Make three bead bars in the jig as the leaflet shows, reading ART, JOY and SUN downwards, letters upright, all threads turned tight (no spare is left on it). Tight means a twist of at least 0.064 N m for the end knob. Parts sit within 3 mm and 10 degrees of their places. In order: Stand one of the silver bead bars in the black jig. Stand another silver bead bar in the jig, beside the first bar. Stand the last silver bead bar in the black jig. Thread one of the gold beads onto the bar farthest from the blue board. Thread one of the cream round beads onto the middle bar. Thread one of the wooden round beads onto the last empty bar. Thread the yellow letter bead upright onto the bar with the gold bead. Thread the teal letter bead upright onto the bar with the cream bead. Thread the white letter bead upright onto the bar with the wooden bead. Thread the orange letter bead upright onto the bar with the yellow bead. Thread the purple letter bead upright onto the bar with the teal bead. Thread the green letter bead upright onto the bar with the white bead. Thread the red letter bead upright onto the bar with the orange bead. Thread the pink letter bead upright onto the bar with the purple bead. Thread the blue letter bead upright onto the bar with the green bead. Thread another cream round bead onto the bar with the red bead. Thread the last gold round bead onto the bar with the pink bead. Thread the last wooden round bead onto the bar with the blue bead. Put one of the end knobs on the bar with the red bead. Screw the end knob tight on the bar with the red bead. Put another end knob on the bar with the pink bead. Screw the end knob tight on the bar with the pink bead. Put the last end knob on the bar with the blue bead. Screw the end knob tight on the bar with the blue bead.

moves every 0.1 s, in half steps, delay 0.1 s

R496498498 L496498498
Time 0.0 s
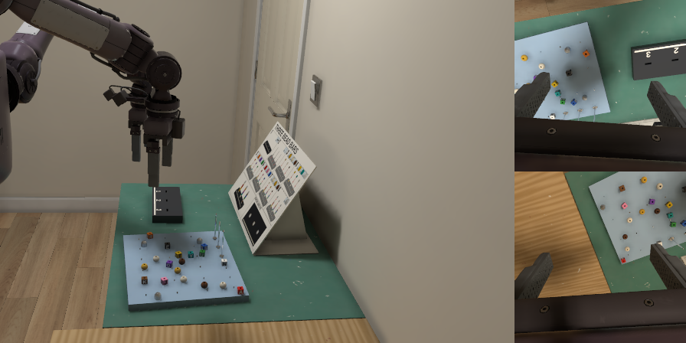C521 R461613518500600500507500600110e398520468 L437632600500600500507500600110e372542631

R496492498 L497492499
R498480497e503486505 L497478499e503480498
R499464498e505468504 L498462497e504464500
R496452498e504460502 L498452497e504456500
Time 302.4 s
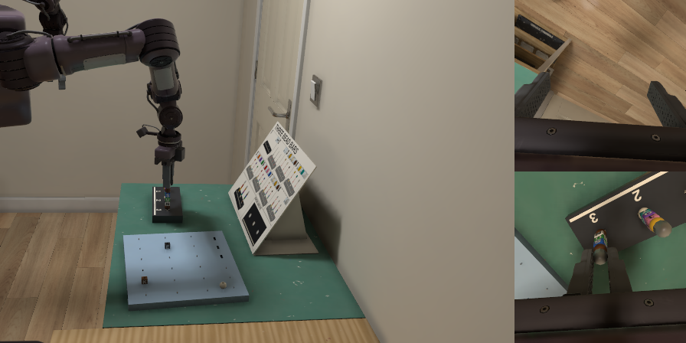C521 R450668632500600500521500598015e449553571 L343618711500600499439500579110e273528692

R499500498500560500500
R499500498500584500500
R501500497502600499500
R501500497502608499500
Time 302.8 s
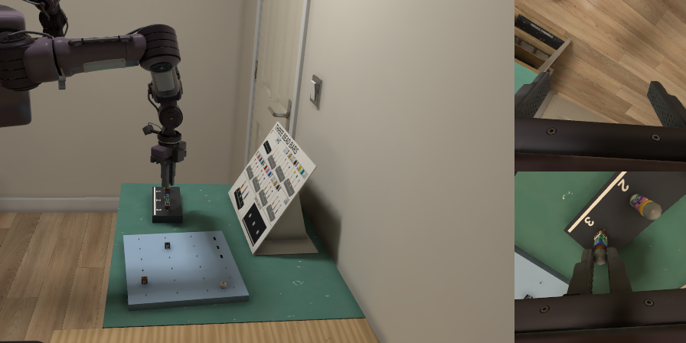C521 R450668632500600500558501581015e450557570 L343618711500600499439500579110e273528692

R501500497500608500500
R501500497500608500500
R500500496499608498500
R500500496499608498500e502520496
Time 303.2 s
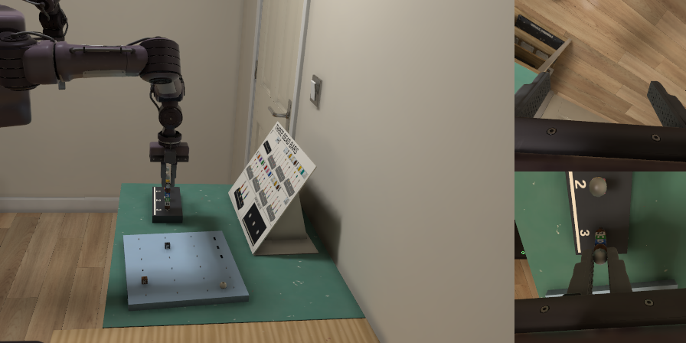C521 R450668632499600500599501512015e451564566 L343618711500600499439500579110e273528692

R501500497502608499500
R501500497502608499500
R500500496500608500500
R501500497499608498500
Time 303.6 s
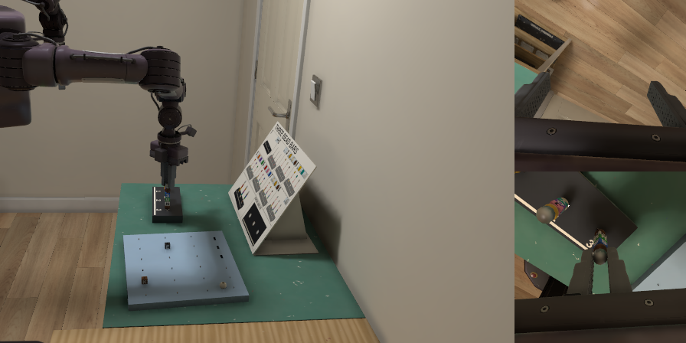C521 R450668632500600501576501435015e452569564 L343618711500600499439501579110e273528692

R501500497499610498500
R498500497500608500500e499518498
R498500497500608500500e499502506
R498500497500608500500
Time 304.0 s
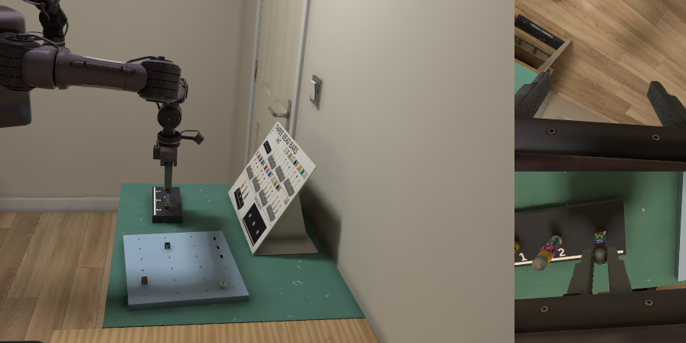C521 R450668632500600501503500400015e452574562 L343618711500600499439501579110e273528692

R501500497500608500500e499500510
R500500496501608502500e500496504
R498500497501608502500e500502507
R499500498500610500500e499498506
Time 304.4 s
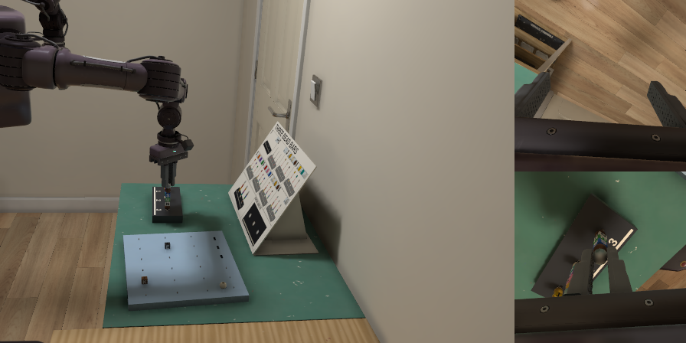C521 R450668632500600500428501430015e452573562 L343618711500600499439501579110e273528692

R499500498500608500500
R499500498501608502500e499502503
R501500497501608502500
R501500497500608500500e499500506
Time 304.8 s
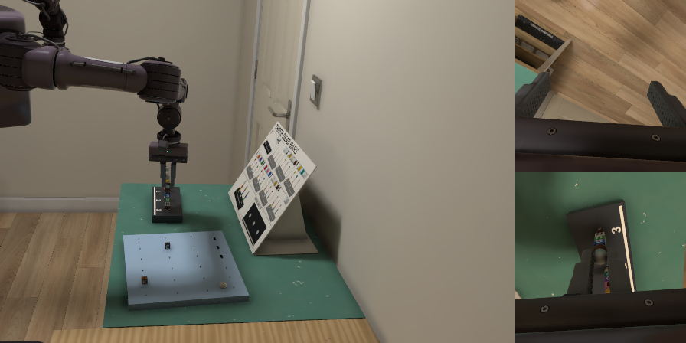C521 R450668632500600500400500507015e452574563 L343618711500600499439500579110e273528692

R498500497500608500500e499498503
R498500497500602500500
R501500497500588500500
R501500497500554500500
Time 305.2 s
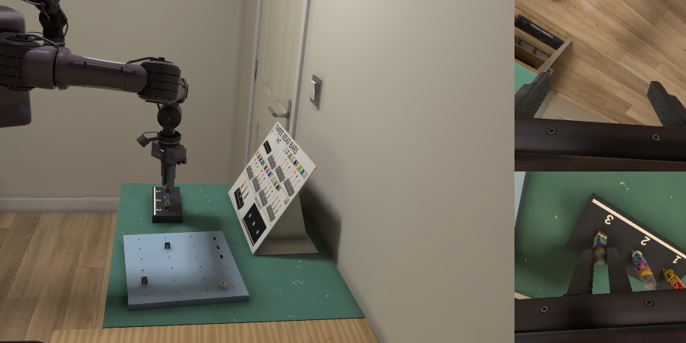C521 R450668632500600500436500577015e452575562 L343618711500600499439501579110e273528692

hold
hold
hold
R500500496502500499510
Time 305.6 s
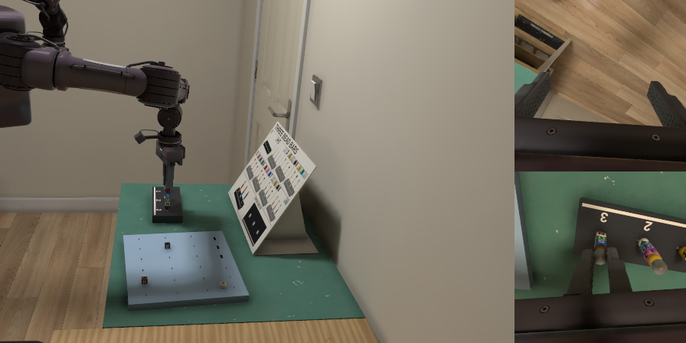C521 R450668632500600500456500590015e452576562 L343618711500600499439500579110e273528692

R500500496502500499507
R501500497500500500500
Re499494510
R499498498500484500500
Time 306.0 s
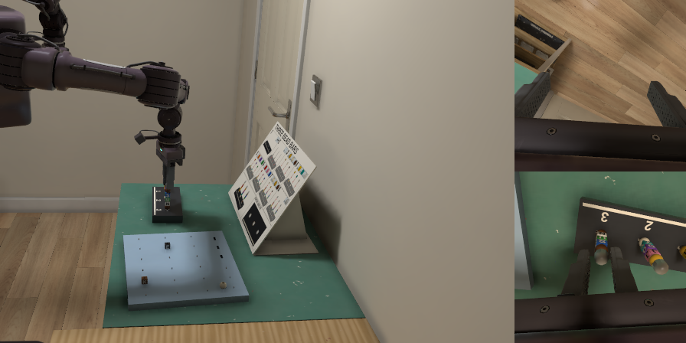C521 R450668632500600500456500590022e452577562 L343618711500600499439500579110e273528692

R499498498500454500500
R498498497500426500500
R499498498500406500500e500482507
R499498498500396500500
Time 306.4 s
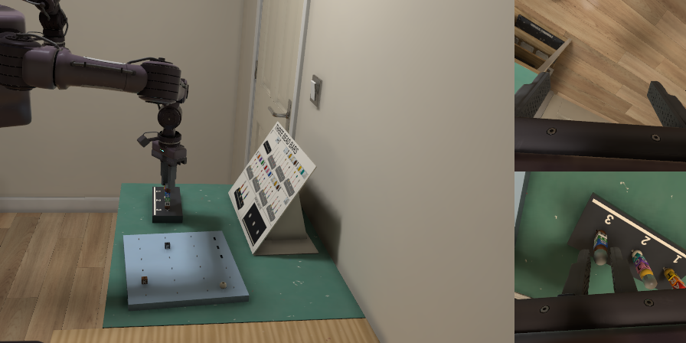C521 R450668632500600500423500564022e452574562 L343618711500600499439501579110e273528692

R501498497500392500500e498474508
R498498497500392500500
R498498497500392500500
R501500497500392500500e498478513
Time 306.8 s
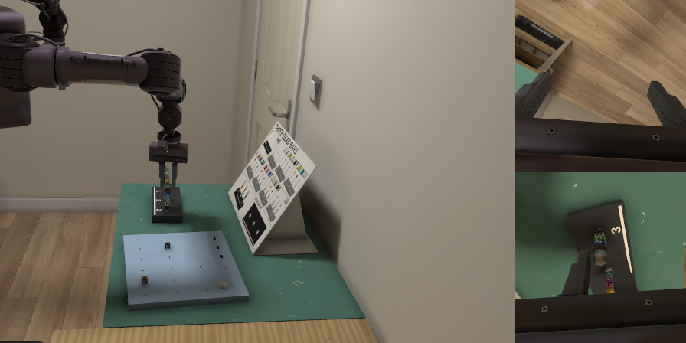C521 R450668632500600500401500487022e452569564 L343618711500600499439500579110e273528692

R501500497500392500500
R499498498500392500500
R499498498500392500500e497472511
R500498496502392499500
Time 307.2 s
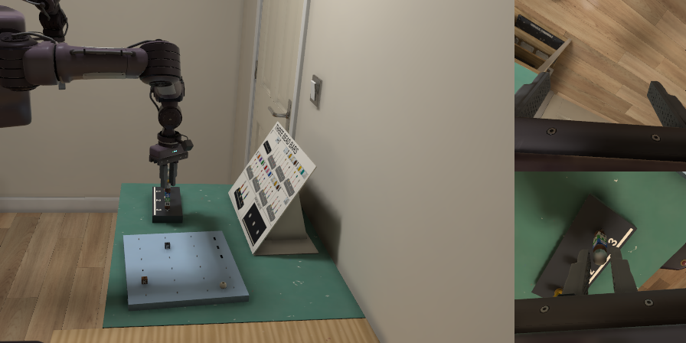C521 R450668632500600500443500418022e451564566 L343618711500600499439500579110e273528692

R500498496500392500500
R499500498500392500500e493474519
R499498498500392500500
R501498497500392500500e496492509
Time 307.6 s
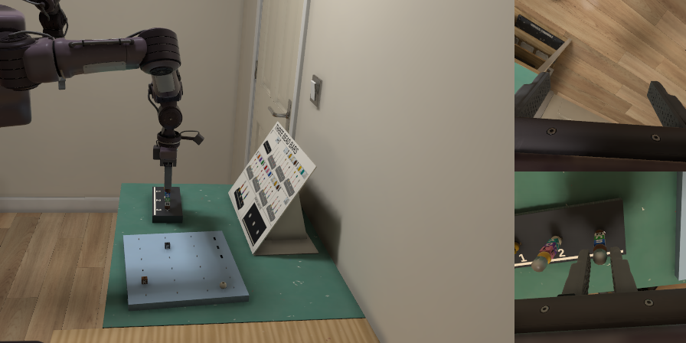C521 R450668632500600500522500402022e450558569 L343618711500600499439500579110e273528692

R499498498501392502500e500504500
R500500496500392500500e499502503
R500500496500392500500e499500503
R501498497500392500500e499500503
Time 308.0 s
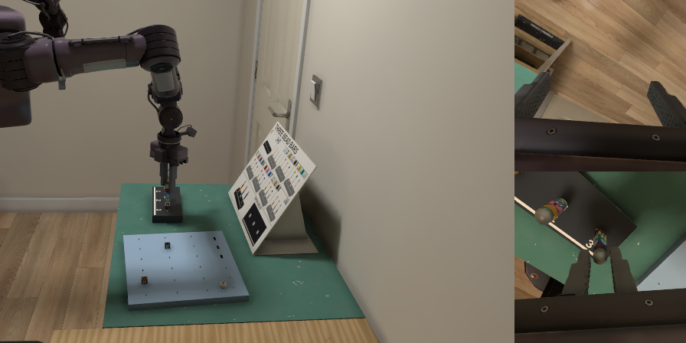C521 R450668632500600500587500450022e450556570 L343618711500600499439500579110e273528692

R501498497500392500500e499500503
R499498498500392500500e501506502
R498500497500390500500
R500500496500392500500e499500503
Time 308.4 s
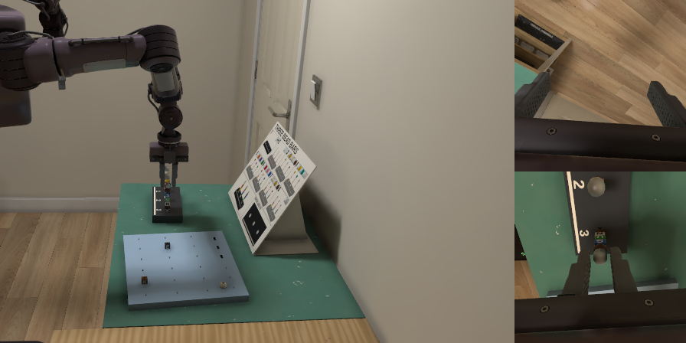C521 R450668632500600500595500531022e450557570 L343618711500600499439500579110e273528692

R499498498500392500500e500504500
R499498498500396500500e499502503
R500498496500402500500
R501500497500428500500
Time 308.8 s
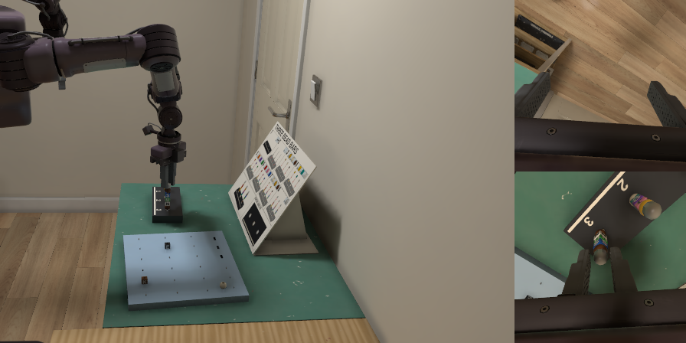C521 R450668632500600500543500590022e450556570 L343618711500600499439500579110e273528692

R499500498500466500500
hold
hold
hold
R499498498501500502488
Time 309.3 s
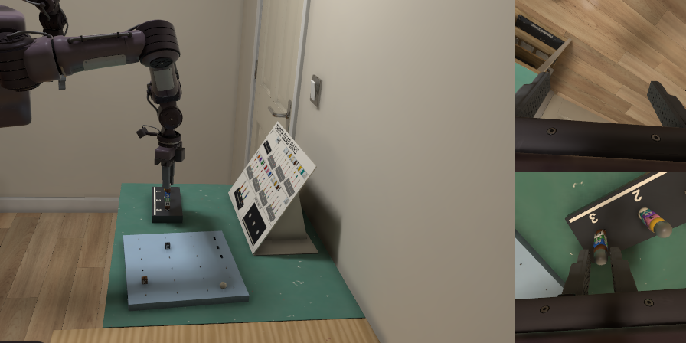C521 R450668632500600500521500598022e449554571 L343618711500600499439500579110e273528692

hold
hold
hold
hold
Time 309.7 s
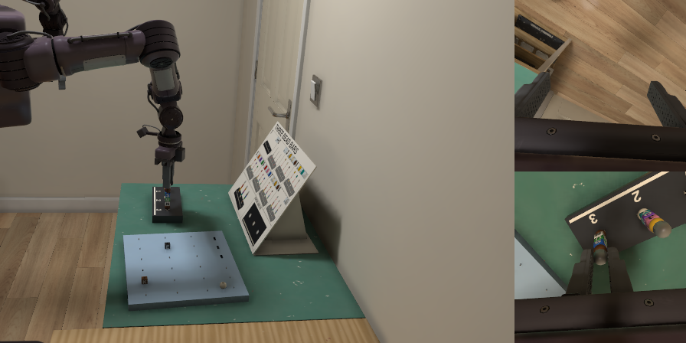C521 R450668632500600500521500598015e449554571 L343618711500600499439500579110e273528692

hold
R501500497500516500500
R501500497500546500494
R500500496500574500500
R500500496502594499500
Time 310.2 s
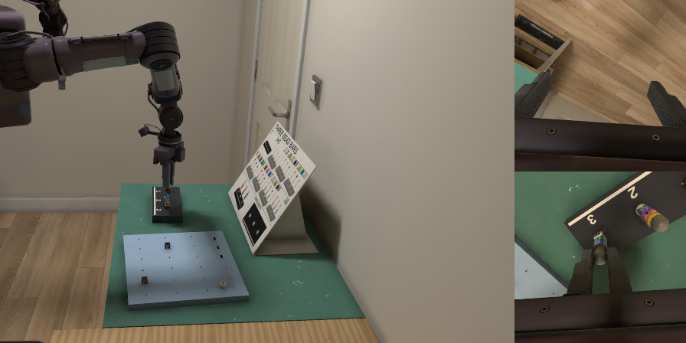C521 R450668632500600500536500593015e450556570 L343618711500600499439500579110e273528692

R500500496500604500500
R501500497500608500500
R501500497499608498500
R500500496499608498500
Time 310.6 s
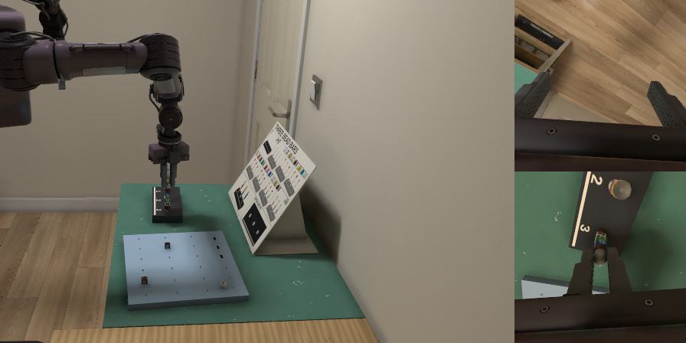C521 R450668632500600500591500542015e451562567 L343618711500600499439500579110e273528692

R500500496500608500500e503522493
R501500497500608500500
R501500497500608500500
R501500497500608500500
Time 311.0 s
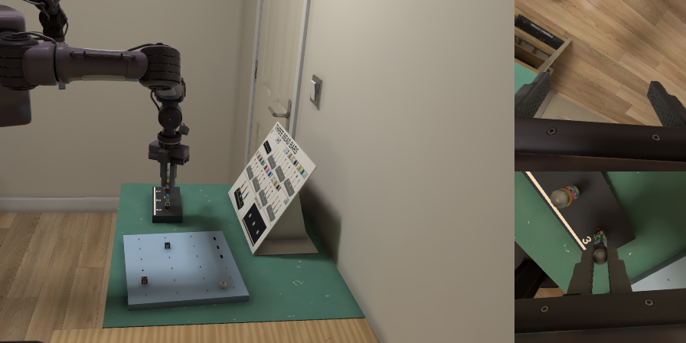C521 R450668632500600500592500461015e452567565 L343618711500600499439500579110e273528692

R501500497499608498500
R498500497499608498500
R498500497500608500500e499520498
R500500496500608500500e499506503
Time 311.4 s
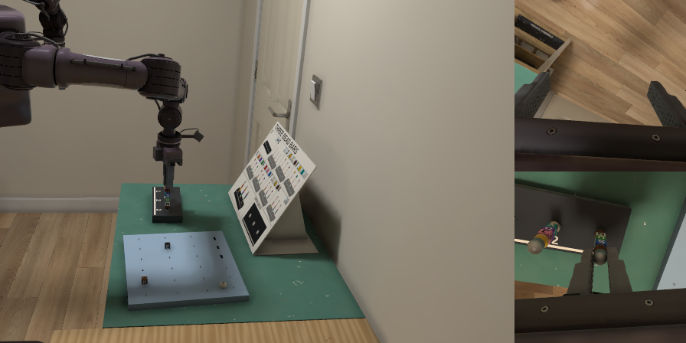C521 R450668632500600500533500406015e452573563 L343618711500600499439501579110e273528692

R500500496500608500500e500498507
R498500497500610500500
R501500497500610500500e499502510
R501500497500608500500
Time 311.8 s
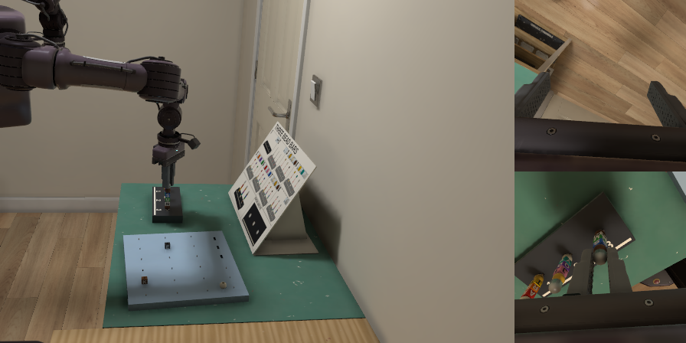C521 R450668632500600501452501412015e452574562 L343618711500600499439501579110e273528692

R498500497500608500500e499498510
R498500497500608500500
R499500498500608500500e499496510
R501500497501608502500
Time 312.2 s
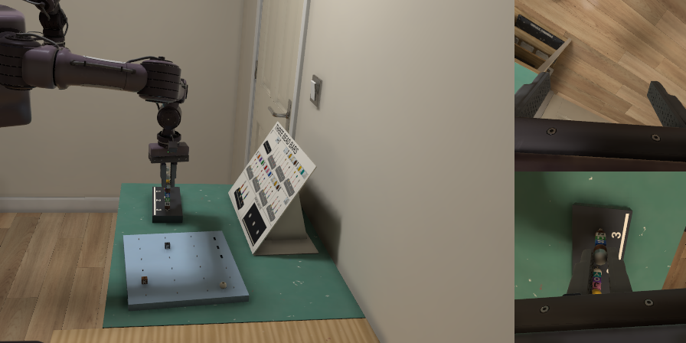C521 R450668632501600500403501476015e452574562 L343618711500600499439500579110e273528692

R501500497501608502500e499504503
R501500497500608500500e499496503
R499500498500606500500
R499500498500598500500
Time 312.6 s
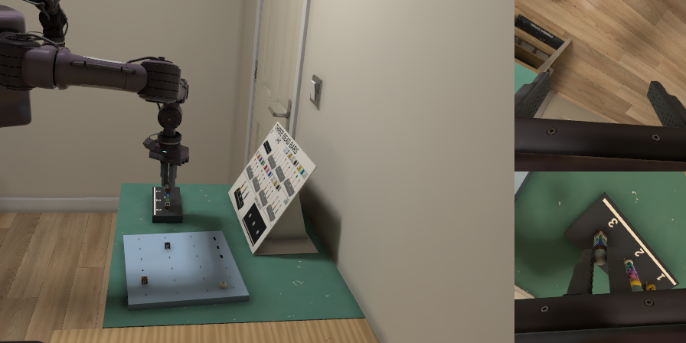C521 R450668632500600500417500555015e452574563 L343618711500600499439500579110e273528692

R501500497500572500500e498510501
R500500496500534500500
hold
hold
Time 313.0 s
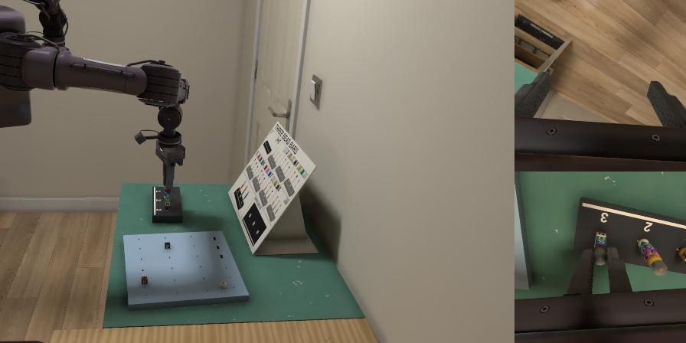C521 R450668632500600500456500590015e452576562 L343618711500600499439500579110e273528692

hold
R501498497500500500510
R501498497500500500507
hold
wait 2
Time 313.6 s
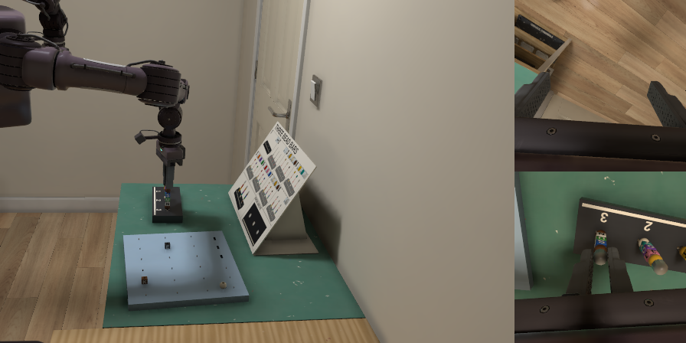C521 R450668632500600500456500590023e452576562 L343618711500600499439500579110e273528692

hold
R499500498502484499500
R498500497502454499500
R500498496500426500500
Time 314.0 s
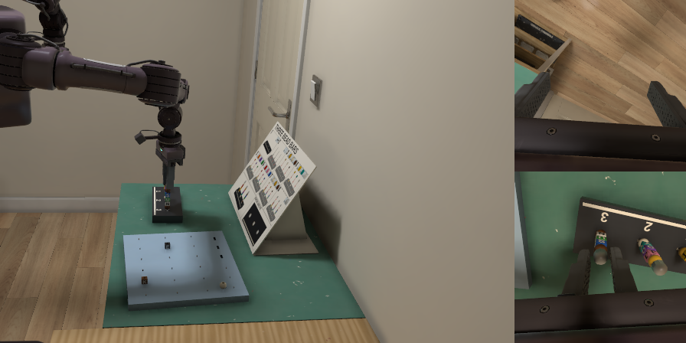C521 R450668632500600500452500588022e452576562 L343618711500600499439500579110e273528692

R501498497500406500500
R499500498500396500500e500474514
R498498497500392500500
R499498498500392500500
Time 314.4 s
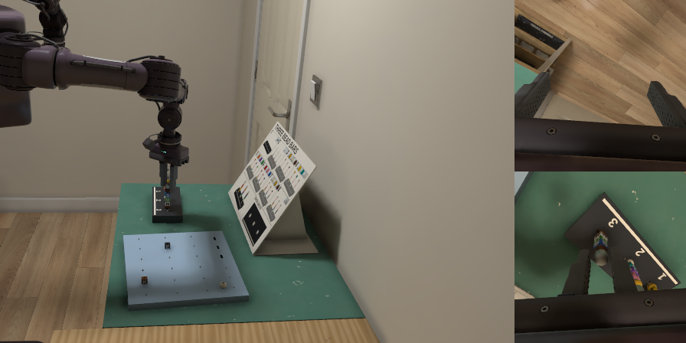C521 R450668632500600500408500538022e452572563 L343618711500600499439500579110e273528692

R498500497500392500500
R499498498500392500500
R499498498500392500500e498472515
R501498497500392500500
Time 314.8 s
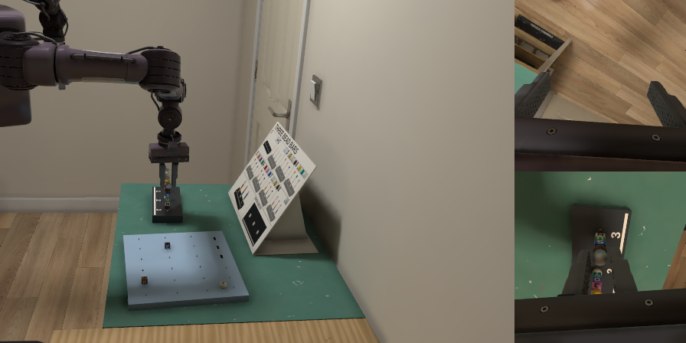C521 R450668632500600500409500458022e452568565 L343618711500600499439500579110e273528692

R501498497502392499500
R498500497502392499500
R498498497500392500500e492472521
R501498497500392500500
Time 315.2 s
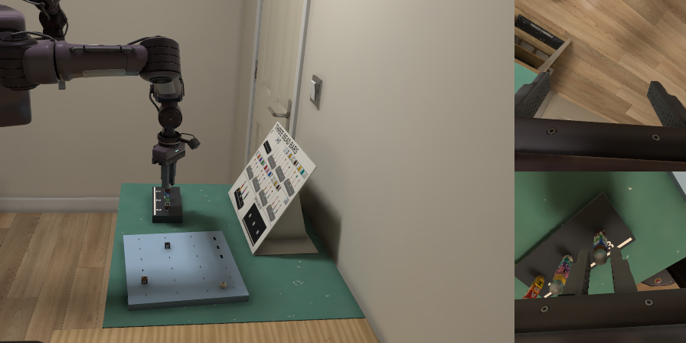C521 R450668632500600500470500404022e451562567 L343618711500600499439500579110e273528692

R501498497500392500500
R498498497500392500500e496490509
R499498498500392500500e499498506
R501500497500392500500e499500506
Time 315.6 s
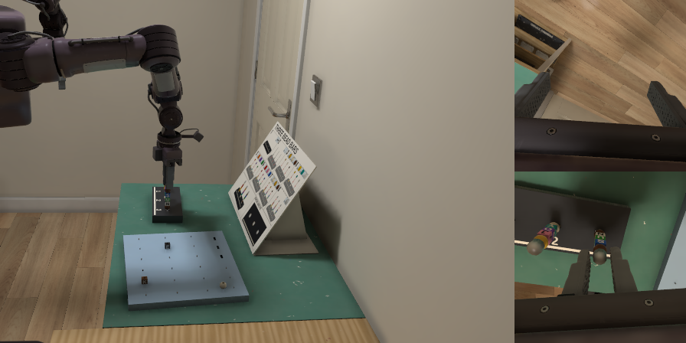C521 R450668632500600500551500414022e450556570 L343618711500600499439500579110e273528692

R500500496500392500500e499502503
R500500496500392500500e499500503
R501498497500392500500e499500503
R499498498500390500500e502508499
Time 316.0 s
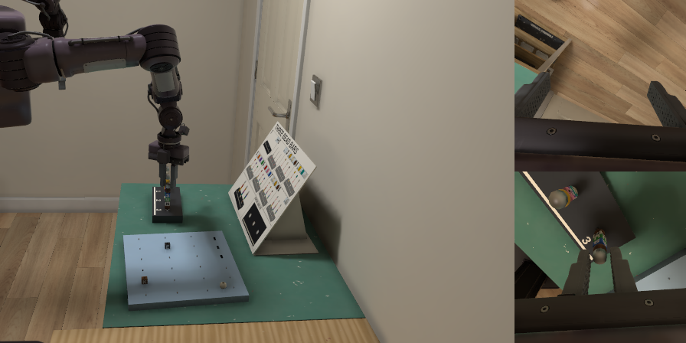C521 R450668632500600500598500479022e450556570 L343618711500600499439500579110e273528692

R499498498501392502500
R500500496501392502500e499502503
R499498498500392500500e501508502
R499498498500396500500e499502503
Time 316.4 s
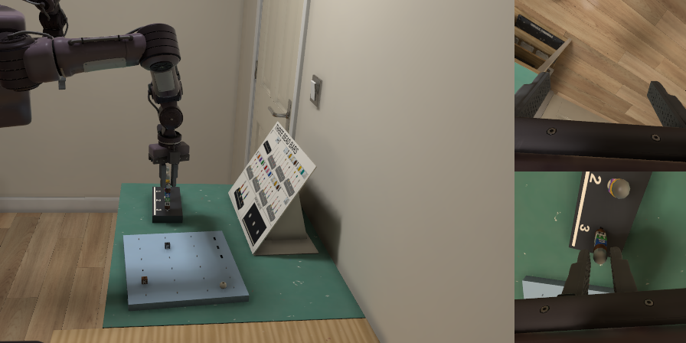C521 R450668632500600500581500559022e450556570 L343618711500600499439500579110e273528692

R501500497500402500500
R500500496500428500500
R499498498500466500500
R498498497500492500500
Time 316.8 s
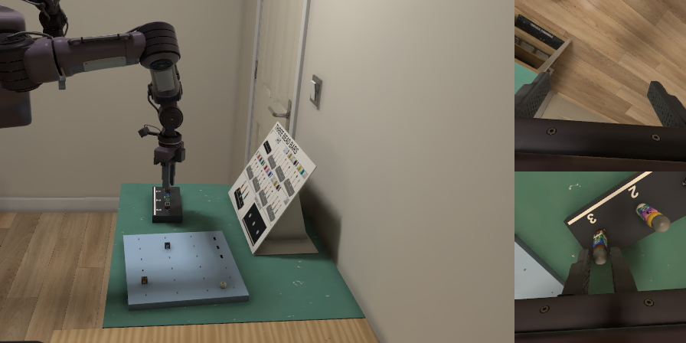C521 R450668632500600500524500597022e449555571 L343618711500600499439500579110e273528692

hold
hold
R499500498500500500488
hold
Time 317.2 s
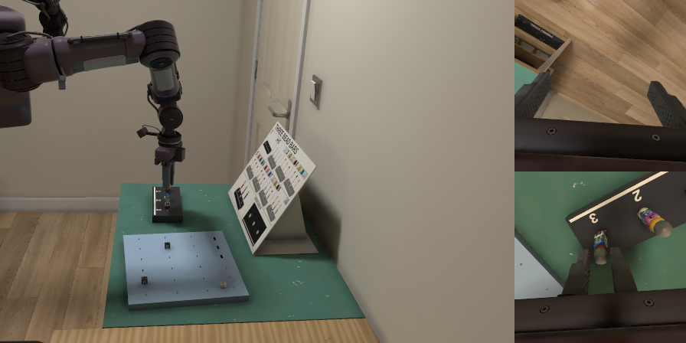C521 R450668632500600500521500598022e449554571 L343618711500600499439500579110e273528692

hold
hold
hold
hold
R501498497502516499500
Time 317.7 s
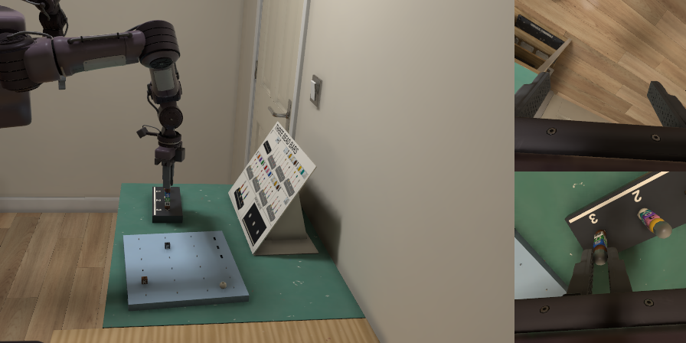C521 R450668632500600500521500598015e449554571 L343618711500600499439500579110e273528692

R501498497502544499494
R501498497500572500500
R500500496500592500500
R500500496500602500500
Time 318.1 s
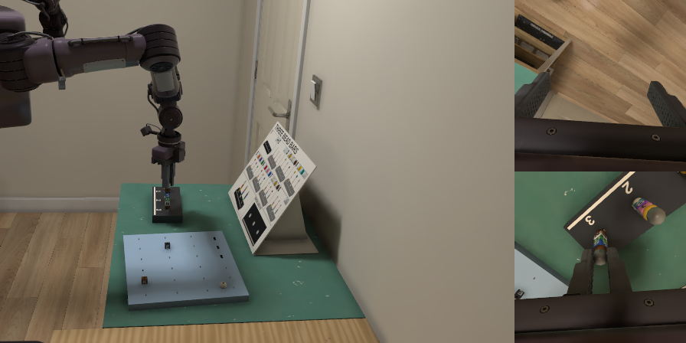C521 R450668632500600500550500587015e450557570 L343618711500600499439500579110e273528692

R500500496500606500500
R501498497500606500500
R499498498502606499500
R499500498502606499500
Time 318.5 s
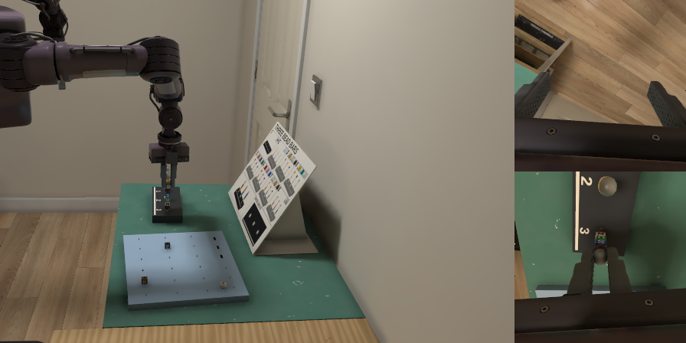C521 R450668632500600500597501525015e451563566 L343618711500600499439500579110e273528692

R501500497500606500500
R501500497500606500500e502522499
R501500497499606498500
R501498497499606498500
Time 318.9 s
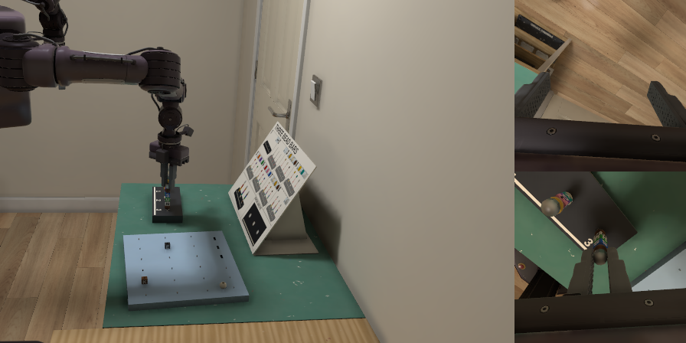C521 R450668632499600500584501446015e452569564 L343618711500600499439501579110e273528692

R500498496500606500500
R500500496500606500500
R500500496500606500500e499510506
R498500497499606498500e499494506
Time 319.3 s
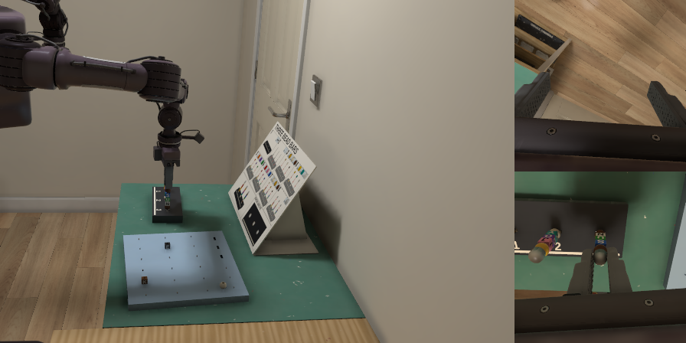C521 R450668632500600500519500402015e452574562 L343618711500600499439501579110e273528692

R498500497500608500500
R499498498500604500500e499500506
R501498497500598500500
R499498498500572500500
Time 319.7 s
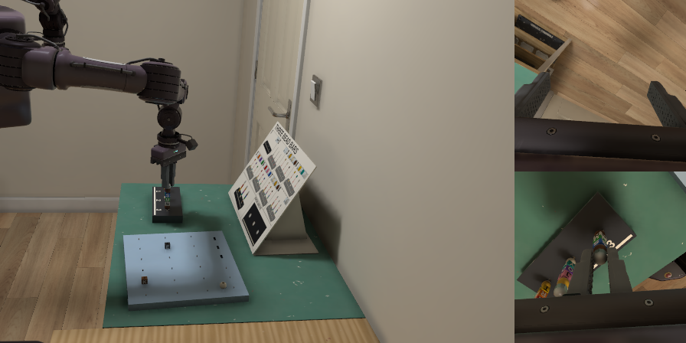C521 R450668632500600500443500418015e452574562 L343618711500600499439500579110e273528692

R498498497500534500500
hold
hold
R501498497500530500500e500490507
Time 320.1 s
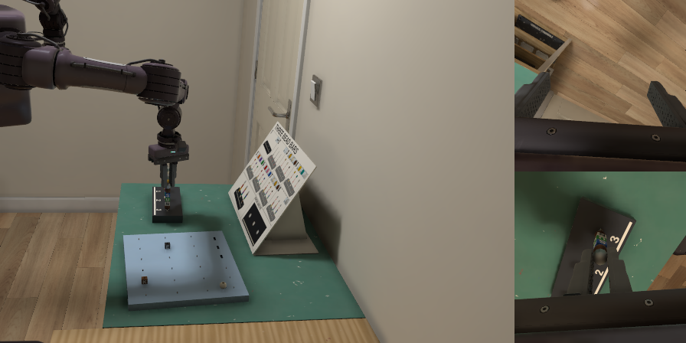C521 R450668632500600500419500441015e452575562 L343618711500600499439500579110e273528692

R501498497500558500500e500488507
R499498498501542502500
hold
hold
